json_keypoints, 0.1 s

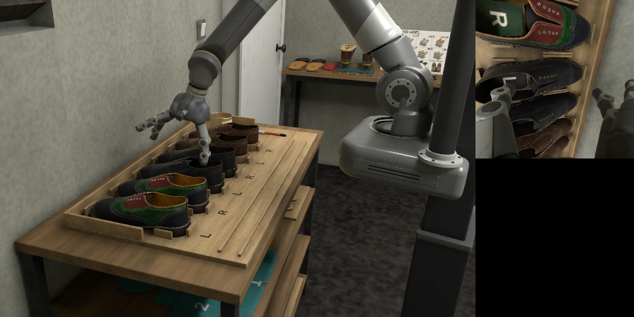R 659 128 142, 33 7 -94, 92 19 33, 150, tips 0 -88 176, 30 124 157, 0 85 178, -30 125 157. Base. Camera -135 1151 641, 46 -80 -39, -86 -50 2
{"arm": {"points": [620.0, 120.2, 255.0, 580.8, 112.2, 113.5, 737.8, 144.1, 170.3], "thumb": [0.0, -88.1, 176.1], "index": [30.3, 124.4, 156.9], "middle": [0.0, 85.2, 178.2], "ring": [-30.3, 124.8, 156.9]}, "base": [0.0, 0.0, 0.000]}

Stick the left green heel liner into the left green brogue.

{"arm": {"points": [615.1, 117.7, 239.3, 568.7, 108.5, 102.1, 723.2, 139.8, 145.0], "thumb": [0.0, -84.1, 176.1], "middle": [0.0, 80.2, 178.2], "ring": [-30.3, 124.3, 156.8]}, "base": [-0.1, 0.0, 0.000]}
